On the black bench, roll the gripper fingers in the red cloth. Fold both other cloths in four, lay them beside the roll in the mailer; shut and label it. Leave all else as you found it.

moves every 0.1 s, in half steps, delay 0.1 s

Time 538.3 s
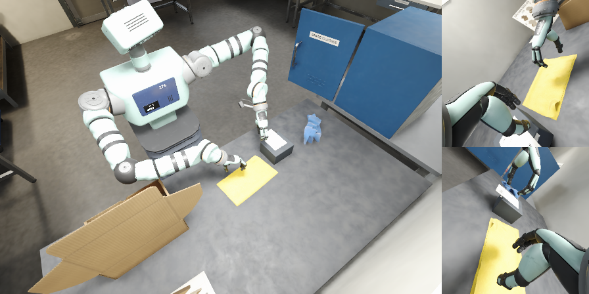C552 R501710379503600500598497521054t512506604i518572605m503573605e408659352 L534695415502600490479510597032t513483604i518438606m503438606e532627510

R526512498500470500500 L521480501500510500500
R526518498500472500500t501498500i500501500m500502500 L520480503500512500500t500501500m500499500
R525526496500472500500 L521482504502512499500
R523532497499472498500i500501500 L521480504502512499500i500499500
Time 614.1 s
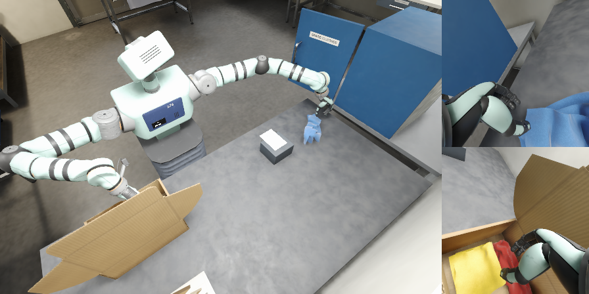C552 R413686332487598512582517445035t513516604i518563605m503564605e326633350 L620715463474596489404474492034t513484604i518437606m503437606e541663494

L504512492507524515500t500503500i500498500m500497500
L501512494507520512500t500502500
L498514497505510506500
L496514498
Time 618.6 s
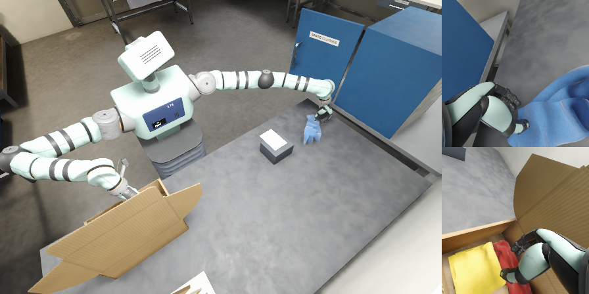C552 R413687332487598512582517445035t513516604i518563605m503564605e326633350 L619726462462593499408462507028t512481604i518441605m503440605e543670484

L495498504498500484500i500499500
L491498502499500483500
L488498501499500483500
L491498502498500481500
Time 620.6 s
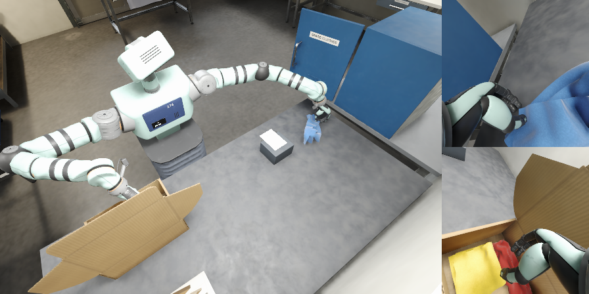C552 R413687332487598512582517445035t513516604i518563605m503564605e326633350 L619727462479598497402479507011t513470603i518448604m503445604e540667497

hold
Lt500497499i500502500m500502500
hold
Lt500507502i500497502m500499501
L498496501500500497500t500505502i500497501
L500496503500500493500t500507502i500497501
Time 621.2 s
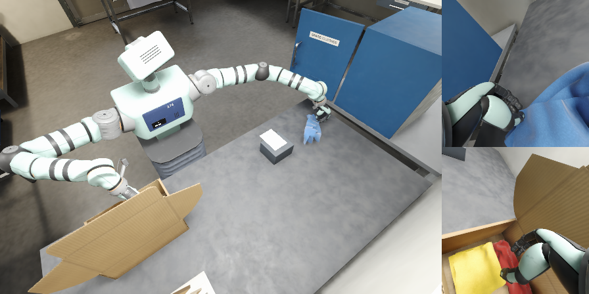C552 R413687332487598512582517445035t513516604i518563605m503564605e326633350 L619727462479598498402480507008t513469603i518449605m503447604e540667497

L502494503499500486500t500505501i500497500
L505492504499500476500m500499501
L507492502497500470500t500504500i500497500m500498500
L507492502497500467500m500498500
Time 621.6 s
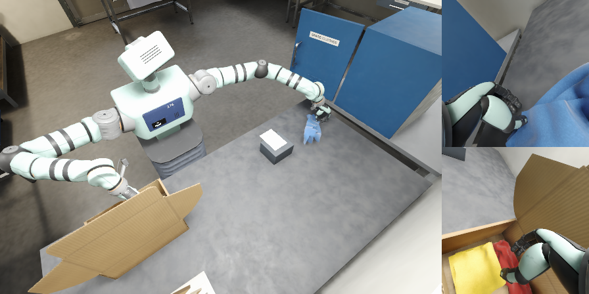C552 R413687332487598512582517445035t513516604i518563605m503564605e326633350 L621727462490600497401491507016t513475604i518446605m503446605e539665501

L504494502498500471500t500502500
L500500500498500481500
L500504500499500488500
L503502500498500491500
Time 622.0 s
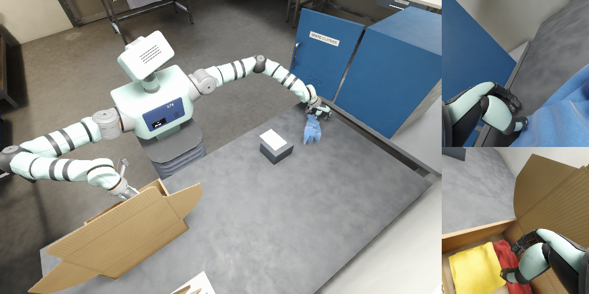C552 R413687332487598512582517445035t513516604i518563605m503564605e326633349 L623727462512599496401512507020t513477604i518444605m503444605e537661505

L505500504498500494500
L508502504
L511502504
L514502505
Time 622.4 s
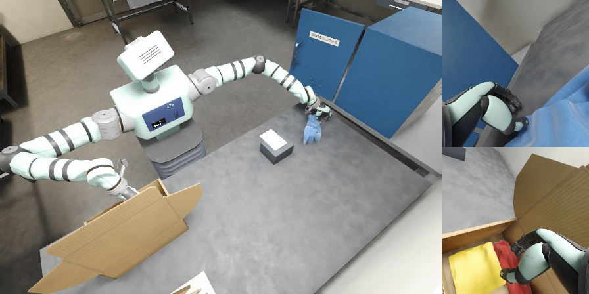C552 R413687332487598512582517445035t513516604i518563605m503564605e326633349 L625727462515599495401515507020t513477604i518444605m503444605e537663505

L514502505
L512502506t499500501
L512502506
L514502505
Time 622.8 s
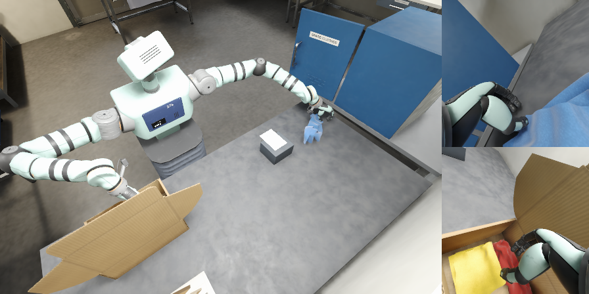C552 R413687332487598512582517445035t513516604i518563605m503564605e326633349 L628727463515599495401515507020t513477604i518444605m503444605e538665503

L512502506
L512502506
L511502504t499501500
L508502504
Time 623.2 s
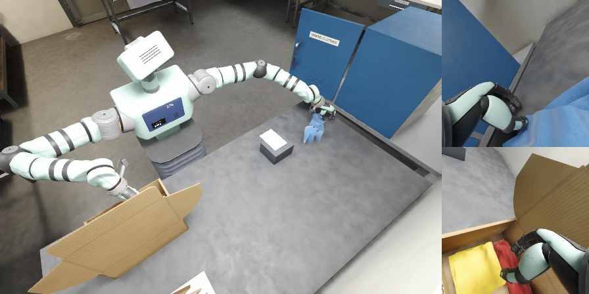C552 R413687332487598512582517445035t513516604i518563605m503564605e326633349 L631727464515599495401515507020t513476605i518444605m503444605e538667501

hold
hold
Lt499501500
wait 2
L500500503501500504500
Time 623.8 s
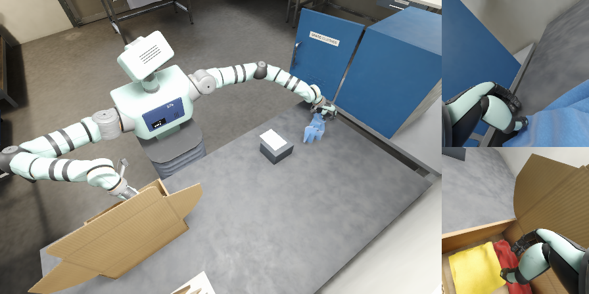C552 R413687332487598512582517445035t513516604i518563605m503564605e326633349 L631727464515599495401515507020t513477605i518444605m503444605e538668501

L500498500502498509500
L502492496502494516500
L500486493501494524500
L496484491501496527500
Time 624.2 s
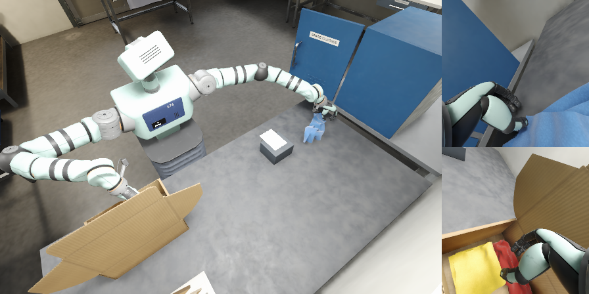C552 R413687332487598512582517445035t513516604i518563605m503564605e326633349 L632726463505600496400506504020t512477605i518444605m503444605e540669495

L490484493501496524500t501500500
L483486498501498522500
L479490499500500520500
L478494501501500517500
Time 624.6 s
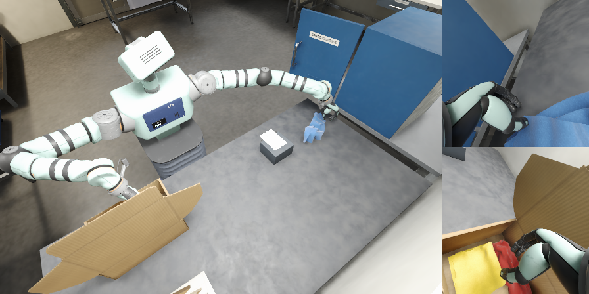C552 R413687332487598512582517445035t513516604i518563605m503564605e326633350 L630724462489599496401489502021t512477605i518444605m503444605e542670489

L480494503502500516500
L483494501501500512500
L487496500500500507500
hold
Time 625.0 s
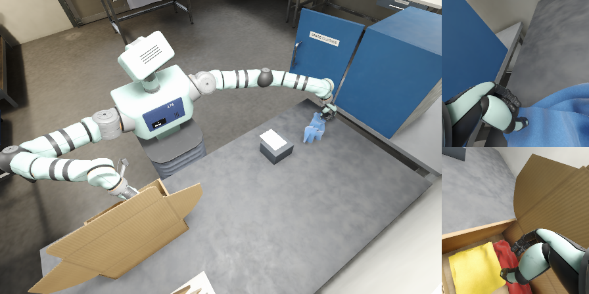C552 R413687332487598512582517445035t513516604i518563605m503564605e326633350 L625724462477597497403477502021t513477605i518444605m503444605e543669486

hold
hold
L496498501499500496500
L494502502499500488500
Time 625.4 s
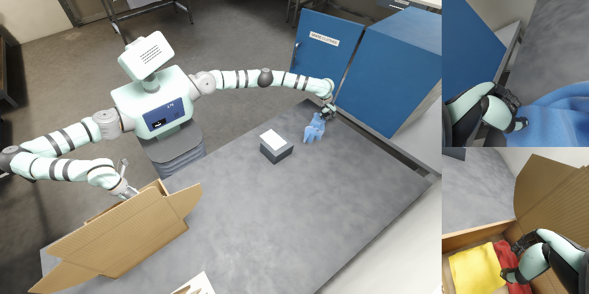C552 R413687332487598512582517445035t513516604i518563605m503564605e326633350 L625724462477597497403477502021t513477605i518444605m503444605e542669488

L494504502499500486500
L493504500499500486500
L493504500499500486500
L493506500499500486500
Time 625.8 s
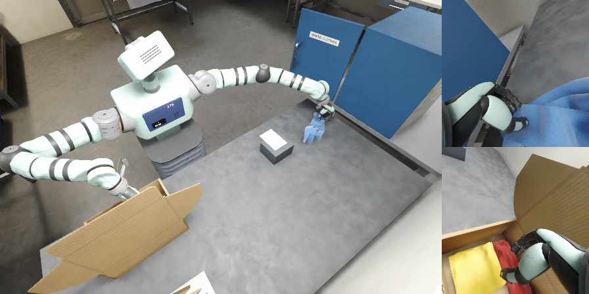C552 R413687332487598512582517445035t513516604i518563605m503564605e326633350 L625726462488599496401488502021t513477605i518444605m503444605e540668496

L494506502499498486500
L494504502500500487500
L496502501
L496502501499500498500
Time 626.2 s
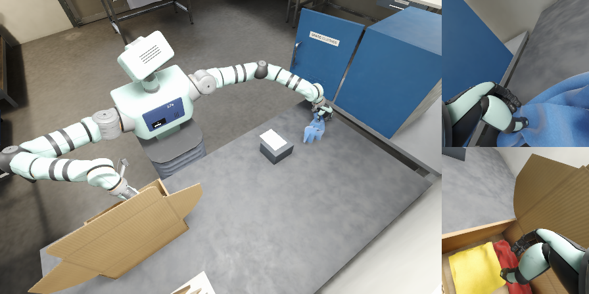C552 R413687332487598512582517445035t513516604i518563605m503564605e326633350 L624727462497600497400497502020t513477605i518444605m503444605e539666500

L498502501
L500502500500500500500t500499500i500501500m500501500
Lt500496499
Lt501492498i500504499m500502499
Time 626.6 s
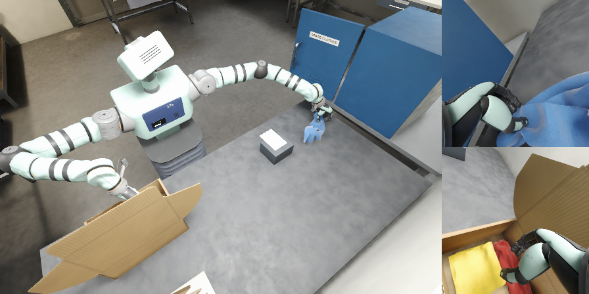C552 R413687332487598512582517445035t513516604i518563605m503564605e326633349 L624727462497600496400497502019t512477604i518445605m503445605e539666500

L500502503t501490498i500505499
Lt501492498m500502499
L501500502
Lt500496499i500502500m500502500
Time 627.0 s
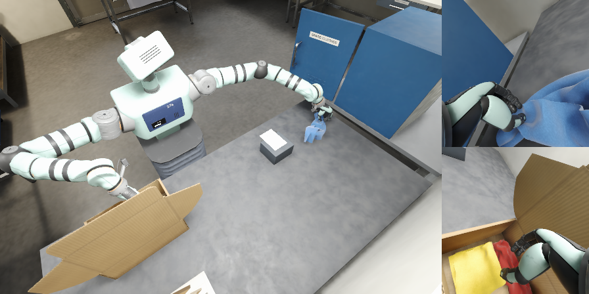C552 R413687332487598512582517445035t513516604i518563605m503564605e326633349 L624727462497600496400497502009t513469603i518449604m503447604e539666500

Lm500502500
L501498502
Lt500497499i500502499m500502500
L500498500
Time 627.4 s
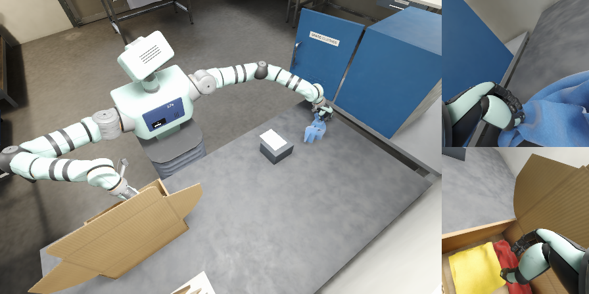C552 R413687332487598512582517445035t513516604i518563605m503564605e326633349 L625727462497600496400497502005t513467602i518450604m503448604e539667499

L500498500
Lt500498500m500501500
L498498501
hold
L501498502i500501500m500501500
Lt500498499
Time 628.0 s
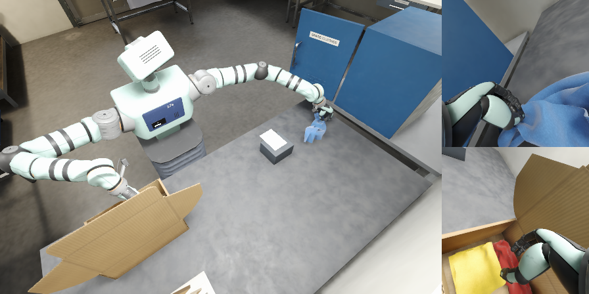C552 R413687332487598512582517445035t513516604i518563605m503564605e326633350 L625727462497600496400497502002t513466602i518452603m503449604e539667499

Lm500501500
Li500501500m500501500
hold
Lt500499500
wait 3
Lt500499500i500501500m500501500
hold
hold
Lt500498500m500501500
Li500501500
hold
Li500502500m500502500
Lt500498499
L496496501
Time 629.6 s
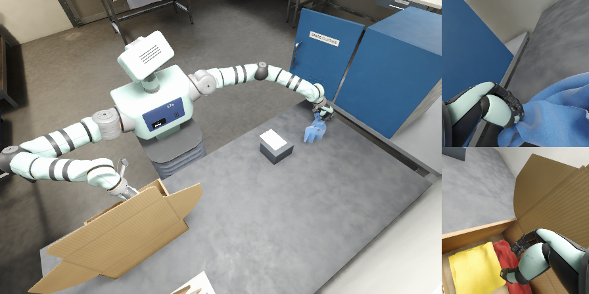C552 R413687332487598512582517445035t513516604i518563605m503564605e326633350 L626727462497600496400497502000t514463602i518454604m503452604e539667499

L496492501t500497499i500502499
L496486501
L496482501m500501500
L496478501
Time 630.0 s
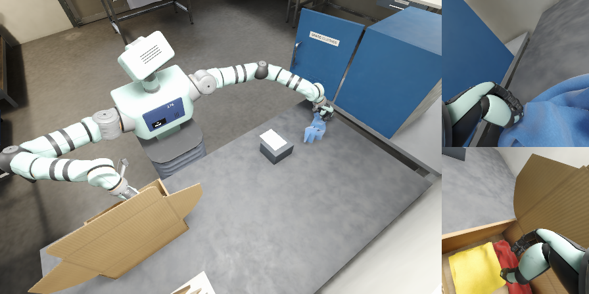C552 R413687332487598512582517445035t513516604i518563605m503564605e326633350 L625725462497600496400497502000t513462602i518454604m503453604e539666499

L494478502
L494478502t499502502i500500501m500503501
L496480501
L496484501i500501501m500504501e502486499
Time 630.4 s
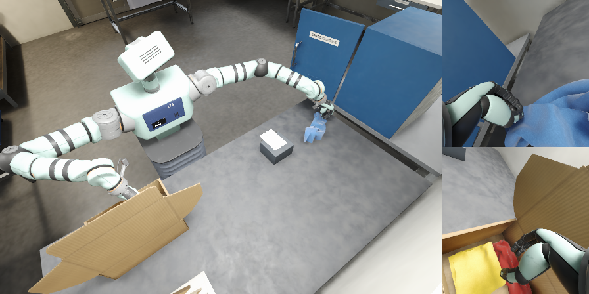C552 R413687332487598512582517445035t513516604i518563605m503564605e326633350 L625721462497600496400497502000t513464603i518453605m503455605e539663500

L496488501t500499501i500503501m500503500
Li500504501
Lt501500500
Lt501495498i499504498m500503499
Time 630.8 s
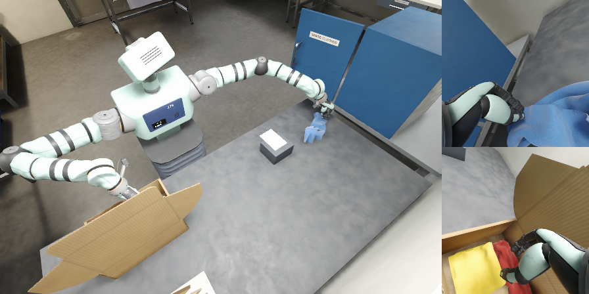C552 R413687332487598512582517445035t513516604i518563605m503564605e326634350 L624720462497600496400497502000t512465605i518455606m503457605e539661501

Lt501491497i499506497m500504498
Lt501493498i499503498m500502499
Lt501495499
Lt501499499i500500499m500498500
L500496500t500505500i500497500m500494500
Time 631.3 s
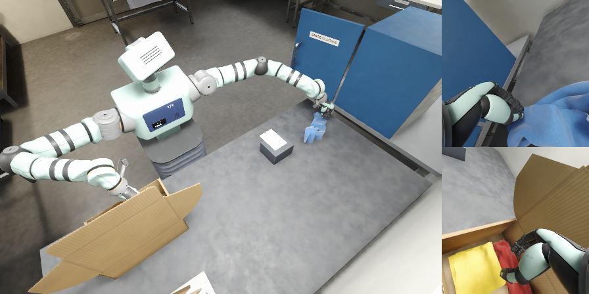C552 R413687332487598512582517445035t513516604i518563605m503564605e326634350 L624721462497600496400497502000t512463604i517456605m503458605e539661501

L501496502500500503500t500507500i500495500m500492500
L501498502i500497500m500494500
L502498499500500503500t500507500i500495500m500494500
L503498500t500505500i500496500
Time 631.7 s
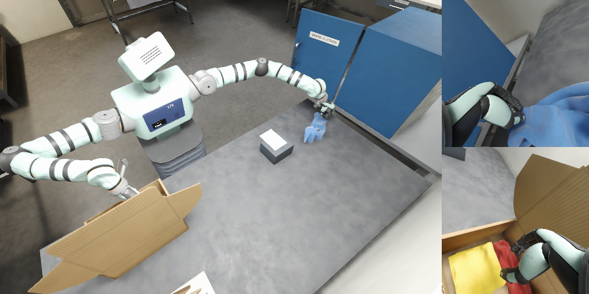C552 R413687332487598512582517445035t513516604i518563605m503564605e326634350 L625721462495600496400495502005t512469604i517452605m503451605e539663499

L503498500501500502500t500506500i500494500m500495500
L503498500501500502500m500496500
L503498500500500503500t500505500i500495500m500495500
Lt500505500i500496500m500495500
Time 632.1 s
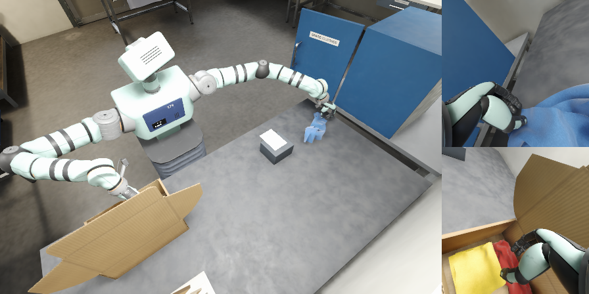C552 R413687332487598512582517445035t513516604i518563605m503564605e326634350 L626721462493600497400493502017t512475604i518446605m503446605e540665497

L501498502501500502500t500505500i500495500m500495500
L501498502t501505500i500495500m500496500
L500496500i500497500
L498496501500500500500
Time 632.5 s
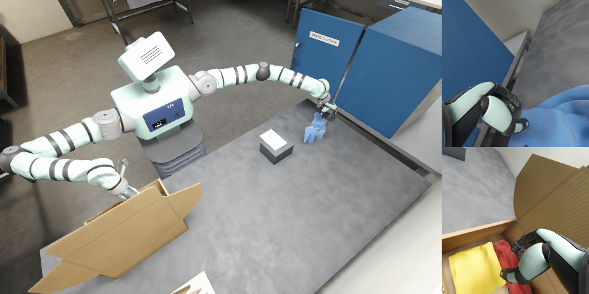C552 R413687332487598512582517445035t513516604i518563605m503564605e326634350 L627722462491600497400492502028t513481604i518440605m503440605e541666495

L498496501t500501500
hold
hold
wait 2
L496498501498500501500
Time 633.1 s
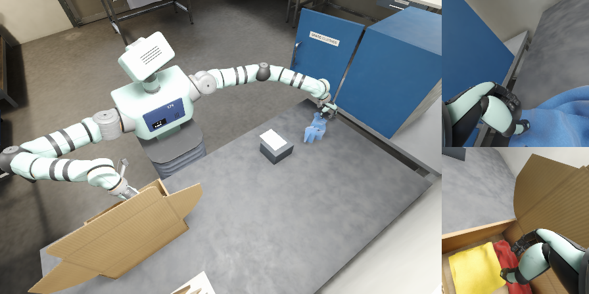C552 R413687332487598512582517445035t513516604i518563605m503564605e326634350 L627722462491600497400491502030t513482604i518440605m503440605e541666495

L494500502500500503500t500498500i500501500m500501500
L492504503499500506500t500496500i500502500
L490506503500500507500t500498500i500501500
L490508503500500507500t500498500i500501500
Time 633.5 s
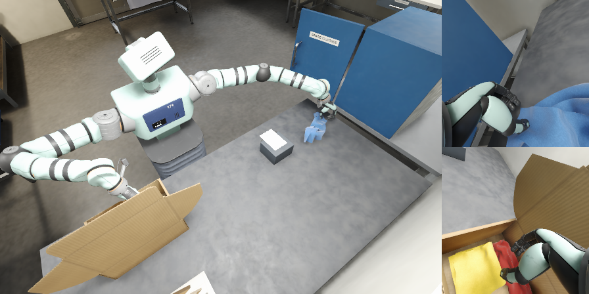C552 R413687332487598512582517445035t513516604i518563605m503564605e326634350 L626723463487599497401487502026t513479604i518441605m503441605e541667494

L491508502499500506500t500495499i500504499m500502500
L494508502500500500500t499500500i500501500m501500500
L494506502501500494500t500496500i500503500m500501500
L494506502500500493500t500502501i500499501
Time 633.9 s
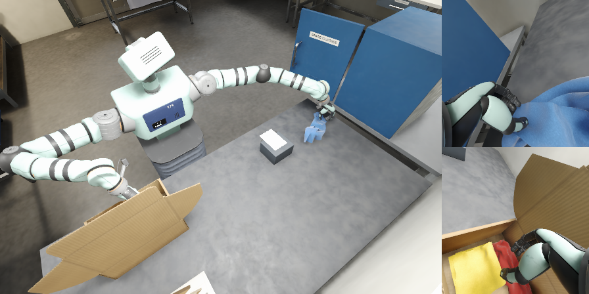C552 R413687332487598512582517445035t513516604i518563605m503564605e326634350 L625726463487599497401487502023t513477604i518443605m504441605e541668495

L496506501501500494500
L496502501499500496500t500503500
L496500501i500499500
L498500501502500499500m500500501
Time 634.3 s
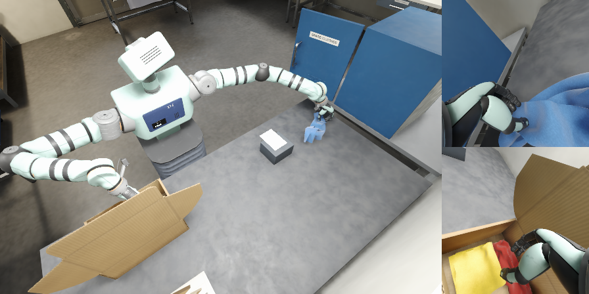C552 R413687332487598512582517445035t513516604i518563605m503564605e326634350 L625727463490599496400490502024t513479604i518443605m503442605e540668497

hold
L498500501500500500500
Li500499500m500499501
Lt500499500i500501500m500500501
Lt500497500i500502500m500501500
L498500501t501493499i500505499m500502500
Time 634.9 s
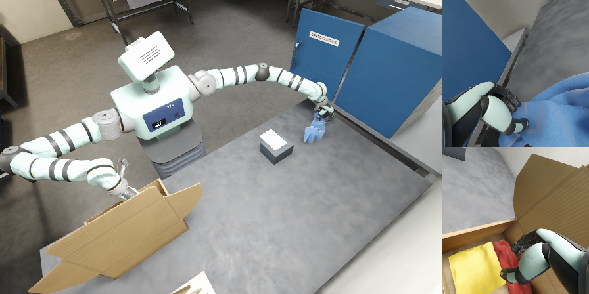C552 R413687332487598512582517445035t513516604i518563605m503564605e326634349 L625727463491600497400491502023t513479604i518443605m503444605e540668496

L500500500t501491498i500506498m500503499
L500500500t500492498i500506498
L500500500500500503500t500494499m500502500
Li500502500
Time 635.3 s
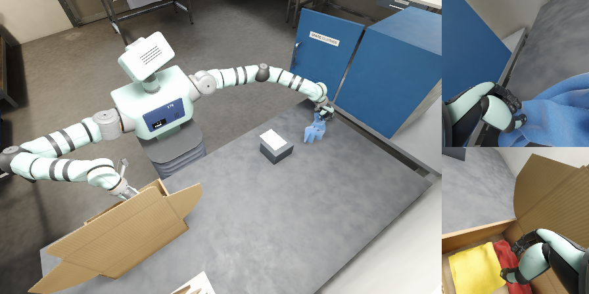C552 R413687332487598512582517445035t513516604i518563605m503564605e326634349 L626727463490599497401490502010t513471603i518450603m503447604e540669495

L498498501m500501500
L501498502t500497499i500502500m500501500
Lm500502500
L501498502t500497499i500502500
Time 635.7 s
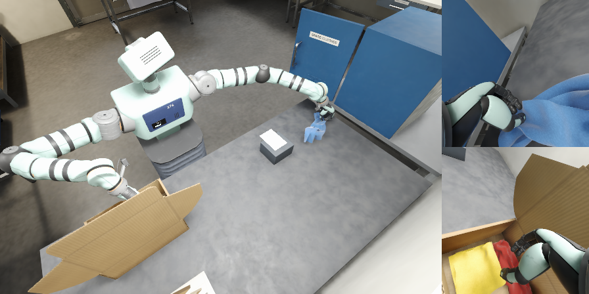C552 R413687332487598512582517445035t513516604i518563605m503564605e326634350 L626727463489599497401489502006t513469602i517451603m503449604e541669494

hold
L500498500t500498500
L500496500500500503500t500498500i500501500
Li500501500m500500501
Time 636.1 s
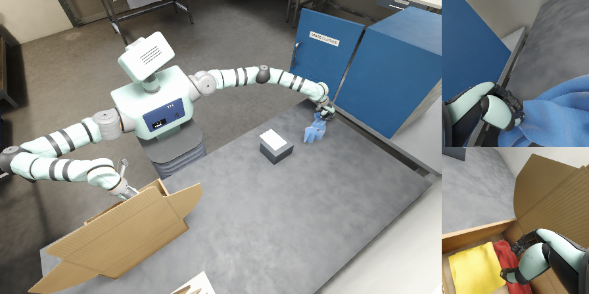C552 R413687332487598512582517445035t513516604i518563605m503564605e326634350 L627727463488599497401488502003t513467602i517452604m503450604e541670493

L498498501t500498500i500502500m500501501
Lt500498500
Li500502500m500501500
Lt500497500i500502500m500501500
Lm500502500
Lt500497499i500502499
Lt500497499i500503499m500502500
